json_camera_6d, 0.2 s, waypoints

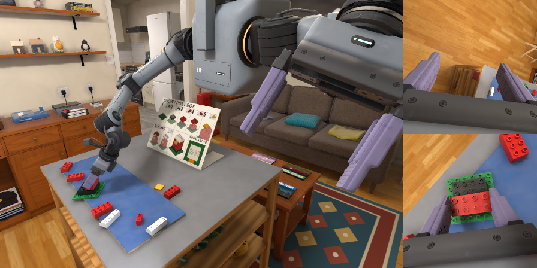R -433 180 876, -60 76 24, -10 -37 92, 62. L 95 15 224, -51 86 5, -78 -49 40, 94. Base. Camera 551, -2 -93 -38
{"right": {"position": [-0.433, 0.180, 0.876], "rotation": [-0.793, -0.532, -0.296, -0.098, -0.369, 0.924], "gripper": 0.062}, "left": {"position": [0.095, 0.015, 0.224], "rotation": [-0.367, -0.166, -0.916, -0.776, -0.489, 0.399], "gripper": 0.094}, "base": [0.000, 0.000, 0.000]}

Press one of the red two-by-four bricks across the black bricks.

{"right": {"position": [-0.432, 0.188, 0.880], "rotation": [-0.795, -0.528, -0.298, -0.099, -0.373, 0.922], "gripper": 0.049}, "left": {"position": [0.096, 0.015, 0.224], "rotation": [-0.367, -0.166, -0.915, -0.775, -0.489, 0.399], "gripper": 0.094}, "base": [0.000, 0.000, 0.000]}
